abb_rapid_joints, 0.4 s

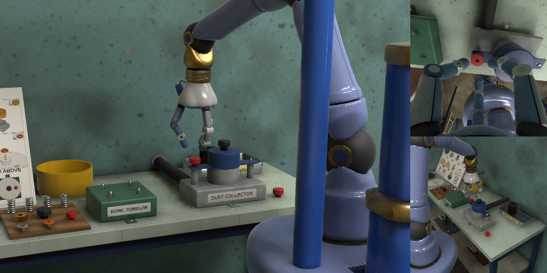R joints -43 12 -20 106 5 60 132, 432 181 149, 2 1 -100, -35 -94 -2, 37, tips 0 -27 147, 24 13 147, -22 13 146. Torso joints 440. Base. Camera -1069 747 521, 91 -36 -22, -36 -93 1
MoveAbsJ [-43.1,12.5,-19.6,106.5,4.8,60.4,132.3], vmax, fine, tool0;
g_MoveTo 36.9;
Set_thumb [0.0,-26.5,146.8];
Set_index [23.5,12.9,146.6];
Set_middle [-22.2,13.4,146.2];
Set_torso [440.3];
Set_base [0.0,0.0,0.0];

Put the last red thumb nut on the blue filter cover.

MoveAbsJ [-39.4,-0.1,-18.1,113.1,-1.7,57.5,90.8], vmax, fine, tool0;
g_MoveTo 37.5;
Set_thumb [0.0,-26.5,146.9];
Set_index [23.6,13.3,146.8];
Set_middle [-23.1,13.5,146.7];
Set_base [0.2,0.0,0.0];
